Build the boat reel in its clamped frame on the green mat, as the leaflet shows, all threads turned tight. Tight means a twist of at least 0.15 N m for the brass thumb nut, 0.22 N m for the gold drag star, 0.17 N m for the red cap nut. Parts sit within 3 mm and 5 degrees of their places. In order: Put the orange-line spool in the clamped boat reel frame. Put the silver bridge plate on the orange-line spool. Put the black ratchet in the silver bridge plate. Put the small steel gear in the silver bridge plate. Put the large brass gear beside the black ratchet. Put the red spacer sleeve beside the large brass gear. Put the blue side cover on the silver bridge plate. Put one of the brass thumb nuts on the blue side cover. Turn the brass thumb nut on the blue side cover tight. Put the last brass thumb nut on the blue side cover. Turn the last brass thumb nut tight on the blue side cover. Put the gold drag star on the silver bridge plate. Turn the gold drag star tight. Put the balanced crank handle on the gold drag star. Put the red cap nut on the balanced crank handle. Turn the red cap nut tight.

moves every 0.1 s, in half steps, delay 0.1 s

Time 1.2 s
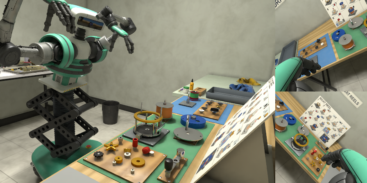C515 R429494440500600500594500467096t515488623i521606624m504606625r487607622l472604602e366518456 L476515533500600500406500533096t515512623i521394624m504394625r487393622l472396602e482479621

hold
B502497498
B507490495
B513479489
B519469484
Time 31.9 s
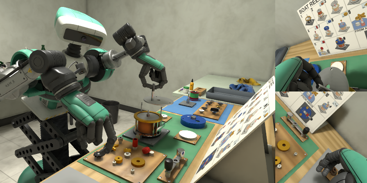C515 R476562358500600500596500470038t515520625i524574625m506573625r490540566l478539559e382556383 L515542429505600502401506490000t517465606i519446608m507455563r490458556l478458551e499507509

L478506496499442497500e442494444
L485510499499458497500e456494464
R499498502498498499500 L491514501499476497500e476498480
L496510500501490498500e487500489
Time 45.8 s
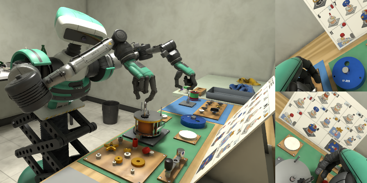C515 R505549422502600503584500446026t516526624i524567625m507567625r490540566l478539559e422540389 L558554483501600499410502544009t518470606i518435608m507456574r490460566l479461559e511519575

R436578448t500503500i500498500m500497500r500500499e403534469
R455602466t500506499i500496499m500496499r500500497l500501498e413536480
R472604479499500502500t501510498i499495499m500495498r500500497l501500497e433534490
R485582490t500499500i500501500m500501500r500500501l500500501
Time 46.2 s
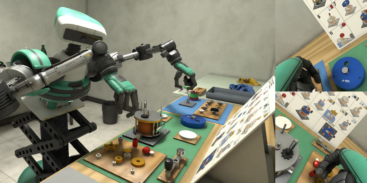C515 R490563411501600501584500446022t515529624i524566625m506565625r490540565l479539559e401547382 L558554483501600499410502544009t518470606i518435608m507456574r490460566l479461559e511519575

R493554497t499495501r500500502l500500502
R496528499t499493502i501503501l500500502
Rr500500501l500500501
hold
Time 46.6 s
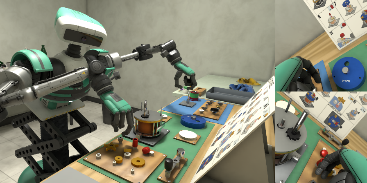C515 R488576409500600501584501446023t515528624i524566625m506566625r490540565l479539559e395551382 L558554483501600499410502544009t518470606i518435608m507456574r490460566l479461559e511519576

hold
R499514502
R500528500499500502500
R500530500
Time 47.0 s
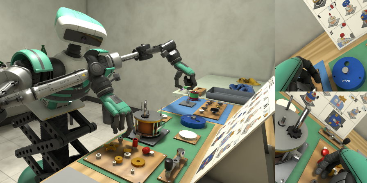C515 R488579409500600501584501446025t515527625i524566625m506566625r490540566l479539559e395551382 L558554483501600499410502544009t518470606i518435608m507456574r490460566l479461559e511519575

R500524500
R499514502
hold
hold
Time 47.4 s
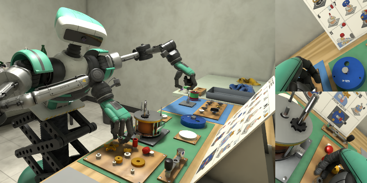C515 R488583409499600501584501446025t515527625i524566625m506566625r490540566l479539559e394553382 L558554483501600499410502544009t518470606i518435608m507456574r490460566l479461559e511519575

Rt500504500i500498500m500498501
Rt500506500i500496500m500496501
Rt500506500i500496500
Rt500505500i500495500m500494500
Rt500505500i500495500m500494500
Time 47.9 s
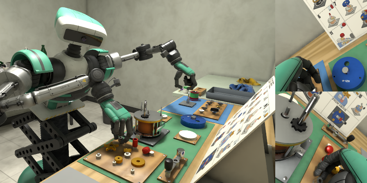C515 R488583409499600501584501446016t515532625i524563625m506563626r490540566l479539559e394553382 L558554483501600499410502544009t518470606i518435608m507456574r490460566l479461559e511519575

Rt500505500i500495500m500494500
Rt500501500i500495500m500499499
Ri500495500
Rt500506498i499499499m500496498
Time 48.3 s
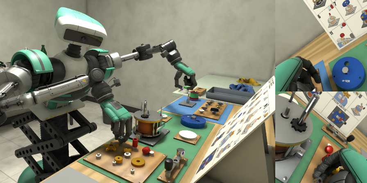C515 R488583409499600501584501446009t515534625i524558626m506558626r490540566l479539559e394553382 L558554483501600499410502544009t518470606i518435608m507456574r490460566l479461559e511519575

Rt501511496i499498498m500494498r500500498l500500498
Rt501511497i499499499r500500497l501500497
Ri499497499
R500498500i499496499m499494498r500500497l501501497
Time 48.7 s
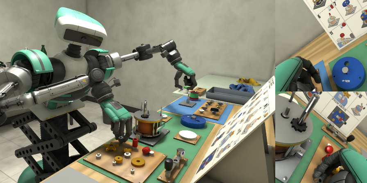C515 R488583409499600501584501446008t515536624i524558625m507558626r490540564l479539558e394553382 L558554483501600499410502544009t518470606i518435608m507456574r490460566l479461559e511519575

R500494500r500500497
R500488500l500500498
R500482500r500500497l500500498
R500478500
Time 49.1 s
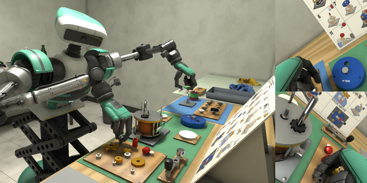C515 R488582409499600501584501446007t516536625i524558625m506558626r490540561l479540555e394553382 L558554483501600499410502544009t518470606i518435608m507456574r490460566l479461559e511519575

R500476500r500501497l500501498
R498478499
R498484499
Rr499501499l500501499
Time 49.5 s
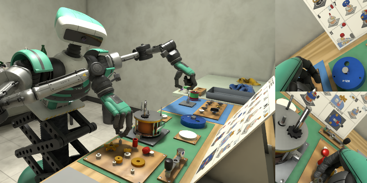C515 R488577409499600501584501446007t516536625i524558625m506558626r490541558l479540553e395552382 L558554483501600499410502544009t518470606i518435608m507456574r490460566l479461559e511519575

hold
hold
R501476503500496500500t499509497r500501499
R503448503500490500500
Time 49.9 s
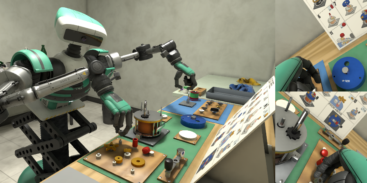C515 R488576409499600501585501447007t516536625i524558625m506558626r490542557l478541552e396551382 L558554483501600499410502544009t518470606i518435608m507456574r490460566l479461559e511519575

R507418505500486500500e518468498
R513398511500480500500
R530396528500468500500
R550412549500454500500
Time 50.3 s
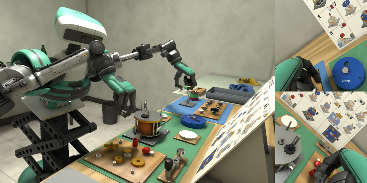C515 R491557411499600501591501458007t515536624i524558625m506558626r490542556l478541552e400546382 L558554483501600499410502544009t518470606i518435608m507456574r490460566l479461559e511519575

R571444568501444498500
R583482579501438498500
R575524573501440498500t500510497i499495498r500501499l500500499
R556554556501448498500t500511496i499494498m500493497e537526521
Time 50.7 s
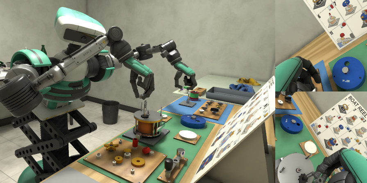C515 R506548426499600501600501500007t515536624i524558625m506558626r490542556l478541552e418542387 L558554483501600499410502544009t518470606i518435608m507456574r490460566l479461559e511519575

R531560531501466498500t500512496
R513550511501484498500
R501532503t499510497i499496498m500494497
Rt499508498i499496499m500495498
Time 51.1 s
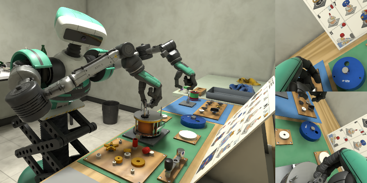C515 R512559432499600501598501522007t515536624i524558625m506558626r490543556l478542551e423547390 L558554483501600499410502544009t518470606i518435608m507456574r490460566l479461559e511519575

hold
Ri499497499
R500500500r500500501
R499504502
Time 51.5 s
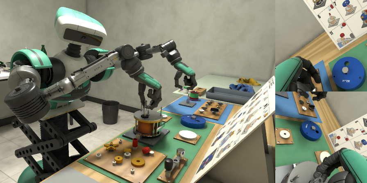C515 R512560432500600501598500522007t514536625i524557625m506558626r490543556l478542551e422548390 L558554483501600499410502544009t518470606i518435608m507456574r490460566l479461559e511519575

R497510501501500498500
R500512500
R503508497
R503508499
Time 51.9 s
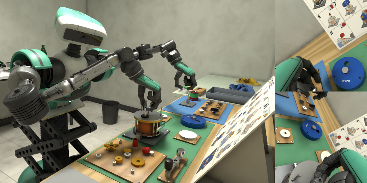C515 R512562432500600501598499522007t514536625i524558625m506558626r490543557l478542551e421549390 L558554483501600499410502544009t518470606i518435608m507456574r490460566l479461559e511519575

R500508500
hold
hold
hold
R499510502
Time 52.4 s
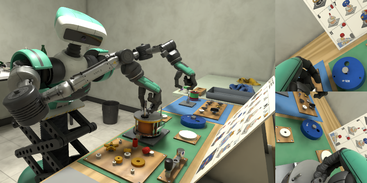C515 R513563432500600501598499522007t514536625i524558625m506558626r490543557l478542551e421550390 L558554483501600499410502544009t518470606i518435608m507456574r490460566l479461559e511519575

R499518502t500507498m500496498
R498514499t500502500i500499500m500499500
Rt500499500i500501500m500501500
Rt500499500i500502500m500502500
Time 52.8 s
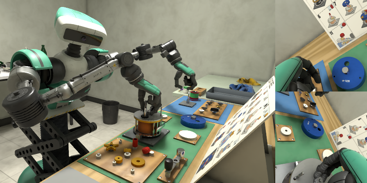C515 R513566432500600501598499522008t515535625i524558625m506558626r490543557l478542551e421551390 L558554483501600499410502544009t518470606i518435608m507456574r490460566l479461559e511519575

Rt500498500i500502500m500502500
Rt500497500i500503500m500503500
Rt500494500i500505500m500505500r500499501l500499501
Rt500493500i500505500r500498503
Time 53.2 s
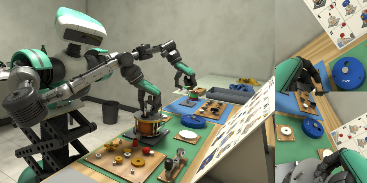C515 R513566432500600501598499522011t515534625i524560625m506560626r490543557l478542551e420551390 L558554483501600499410502544009t518470606i518435608m507456574r490460566l479461559e511519575

Ri500502500m500502499r500499503l500499504
Rt500495499r500499507l501499503
Rr500499506l501499506
R500500500
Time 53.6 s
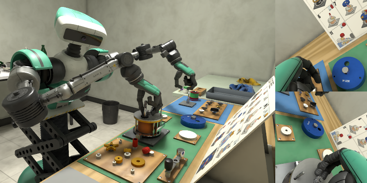C515 R513566432500600501598500522020t515529624i524564625m506564625r490541560l478540554e421551390 L558554483501600499410502544009t518470606i518435608m507456574r490460566l479461559e511519575

Rt500500501r500500502
Rt500502501r500500501l500500502
Rt500503501r500500501
R500498500t500503500
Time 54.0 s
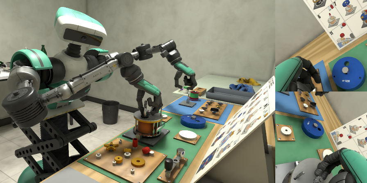C515 R512566432500600501598499522022t515527625i524564625m506564625r490541565l478539559e420551390 L558554483501600499410502544009t518470606i518435608m507456574r490460566l479461559e511519575

R500486500
R500472500
R499464502
R499466502
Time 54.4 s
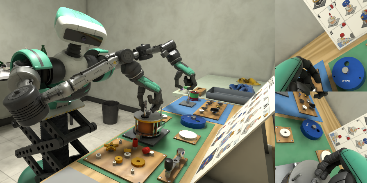C515 R513562432500600501598499522019t515530624i524564625m506564625r490540566l478539559e421550390 L558554483501600499410502544009t518470606i518435608m507456574r490460566l479461559e511519575

R500478500
hold
hold
hold
Rt500499500i500502501
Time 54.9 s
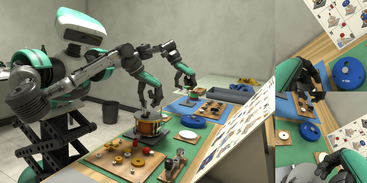C515 R513558432500600501598499522019t515530624i524564625m506564625r490540566l478539559e423548390 L558554483501600499410502544009t518470606i518435608m507456574r490460566l479461559e511519575

Rt500490502i499512503m499494496
Rt500475502i498527502m499482477
Rt500466500i495533499m499480461
Rt500467497i492530496m501488458
Ri494517496m501499474
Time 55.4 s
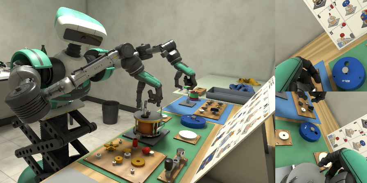C515 R513558432500600501598499522052t515503626i521594627m506544595r490540566l478539559e423548390 L558554483501600499410502544009t518470606i518435608m507456574r490460566l479461559e511519575

Ri496507497m500500487
Ri498502499
Ri499501500
hold
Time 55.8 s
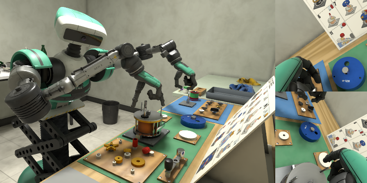C515 R513558432500600501598499522072t515488623i515606623m506543575r490540566l478539559e423548390 L558554483501600499410502544009t518470606i518435608m507456574r490460566l479461559e511519575

hold
hold
hold
R498494493500518500500t500510502i500495502
R498490484500538500500t500516502i500489502
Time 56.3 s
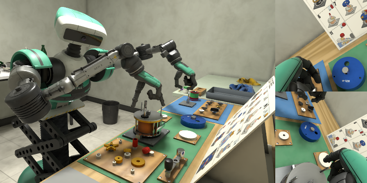C515 R513558432500600501598499520072t515488623i515606624m506543575r490540566l478539559e423548390 L558554483501600499410502544009t518470606i518435608m507456574r490460566l479461559e511519575

R495486468500556500500t500516499e496478494
R491486450499568502500t500511495i500488499e494474493
R486490424499574502500t500509489i500489493e488480493
R484494402500578500500t501510484i500489488e482486491
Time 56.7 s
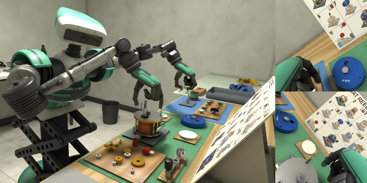C515 R511556423500600501597500476046t515506622i515591625m506543575r490540566l478539559e422545389 L558554483501600499410502544009t518470606i518435608m507456574r490460566l479461559e511519575

R482498390500578500500t501507489i501490485e484488492
R484500389499578502500t500503498i500497498m500500499e493488495
R485504394499578502500t500501497i500500498m500501500
R486516403499576502500t500500499i500500499
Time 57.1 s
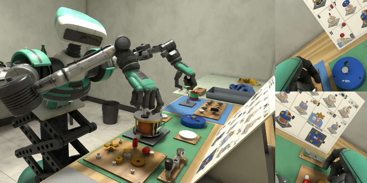C515 R507556399500600502567501426033t516514611i516581614m506543574r490540566l478539559e418542387 L558554483501600499410502544009t518470606i518435608m507456574r490460566l479461559e511519575

R486544418497566501500t499502498i500496496m500500499
R489576434497554501500t500501498i500500497m501500500
R494598455499544502500t500501499i499500500e501532503
R497600475499534502500t500503499i500498500m500500499r500500499l501500499
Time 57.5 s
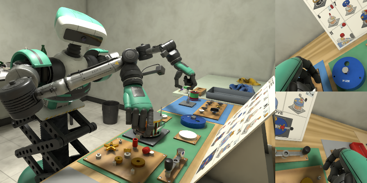C515 R504568383500600501526501404030t516516608i516579610m506544574r490540566l478539559e419545388 L558554483501600499410502544009t518470606i518435608m507456574r490460566l479461559e511519575

R497580490500520500500t500500499i500499499m499500500r500500501l501500500
R499554497500508500500t500503499i500497498m500500499r500500499
R499526497t500499500i500500497m500500501r500500501l500500501
R500508500
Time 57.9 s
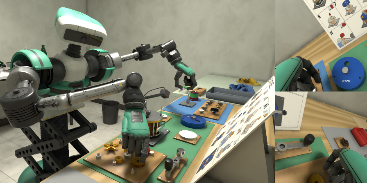C515 R504583380499600501513501401028t516518607i516577609m506544573r490540566l479539559e419551389 L558554483501600499410502544009t518470606i518435608m507456574r490460566l479461559e511519575

Rt500498500
hold
R499502502
R498514499
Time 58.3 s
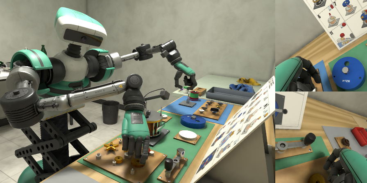C515 R504584380499600501514501401030t516516607i516578608m506544574r490540566l479539560e419552389 L558554483501600499410502544009t518470606i518435608m507456574r490460566l479461559e511519575

R496526499499502497500
R496530499
R496526499500500500500
R498516499
